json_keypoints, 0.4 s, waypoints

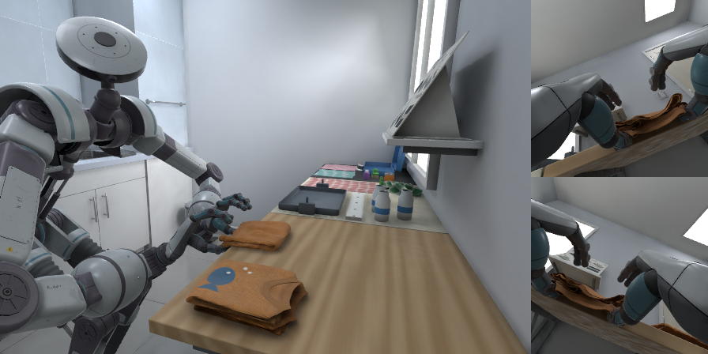R 578 -89 29, 100 7 -7, 7 1 100, 70, tips 22 13 153, 29 104 155, 6 103 155. L 601 37 29, 90 -43 -7, -6 2 -100, 72, tips 21 -11 153, 30 -103 155, 6 -102 155. Base. Camera 816 -886 358, -15 97 -19, 99 15 1
{"right": {"points": [458.7, -97.3, 37.0, 575.1, -89.3, -15.8, 581.2, -88.7, 73.7], "thumb": [21.7, 13.4, 153.2], "index": [29.5, 104.3, 154.7], "middle": [6.0, 102.8, 154.9]}, "left": {"points": [492.5, 87.8, 37.4, 597.8, 37.5, -16.3, 603.7, 35.7, 75.0], "thumb": [21.3, -10.5, 153.4], "index": [29.7, -103.1, 154.7], "middle": [5.9, -101.8, 154.5]}, "base": [0.0, 0.0, 0.000]}

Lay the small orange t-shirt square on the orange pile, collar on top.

{"right": {"points": [459.0, -97.3, 37.8, 574.7, -88.9, -11.1, 581.7, -88.9, 64.5], "thumb": [21.7, 19.7, 153.2], "index": [29.4, 96.0, 154.7], "middle": [6.0, 93.6, 154.9]}, "left": {"points": [493.3, 88.1, 38.0, 597.8, 37.6, -11.8, 604.8, 36.1, 66.3], "thumb": [21.3, -16.8, 153.4], "index": [29.7, -95.0, 154.7], "middle": [6.0, -93.7, 154.6]}, "base": [0.0, -0.1, 0.000]}
